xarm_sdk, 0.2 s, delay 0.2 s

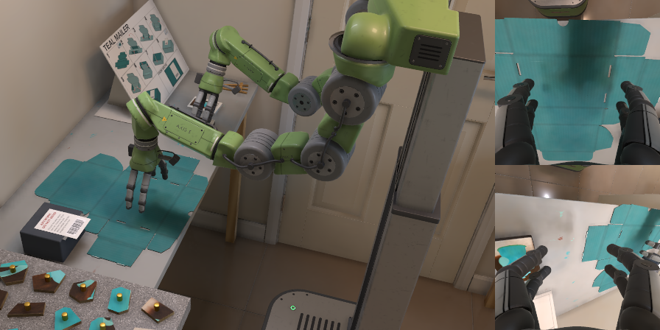R 536 -215 101, 14 42 -90, -12 90 41, 90, tips 18 -53 147, 18 53 147, -18 53 147, -18 -53 147. L 572 127 75, 0 0 -100, 5 100 0, 126, tips 18 74 147, 18 -74 147, -18 -74 147, -18 74 147. Base. Camera 62 1290 1135, 16 -78 -61, -96 -26 7
right.set_servo_cartesian([535.9, -215.2, 100.8, 155.4, 10.0, -177.0])
right.set_gripper_position(606)
right.move_thumb(18.4, -53.2, 146.9)
right.move_index(18.4, 52.8, 146.7)
right.move_middle(-18.4, 52.8, 146.7)
right.move_ring(-18.4, -52.9, 146.7)
left.set_servo_cartesian([572.1, 127.4, 75.0, 179.8, -0.1, 177.3])
left.set_gripper_position(850)
left.move_thumb(18.4, 74.0, 146.6)
left.move_index(18.4, -74.1, 146.6)
left.move_middle(-18.4, -74.0, 146.6)
left.move_ring(-18.4, 74.0, 146.6)
base.move(0.0, 0.0, 0.0)

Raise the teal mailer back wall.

right.set_servo_cartesian([536.2, -215.0, 88.8, 155.5, 10.0, -177.0])
right.set_gripper_position(608)
right.move_index(18.4, 53.1, 146.7)
right.move_middle(-18.4, 53.1, 146.7)
right.move_ring(-18.4, -53.5, 146.7)
left.set_servo_cartesian([572.6, 127.7, 64.1, 179.8, 0.1, 177.3])
base.move(0.0, -0.1, 0.0)
